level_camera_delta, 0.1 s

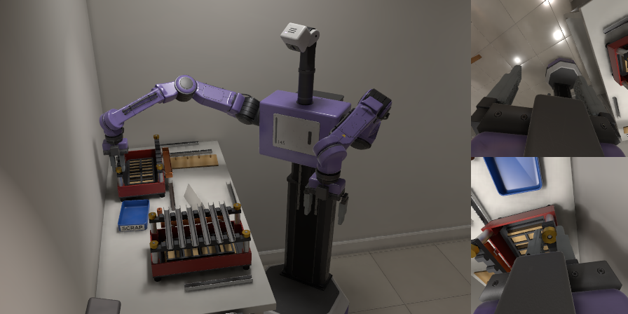R -485 939 1717, 1 100 0, -99 1 -13, 25. L 256 814 1190, 0 100 0, -86 0 50, 94. Base. Camera 1975, 0 46 89, 100 1 0

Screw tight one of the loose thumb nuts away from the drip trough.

R500500500500566500475 L500500500
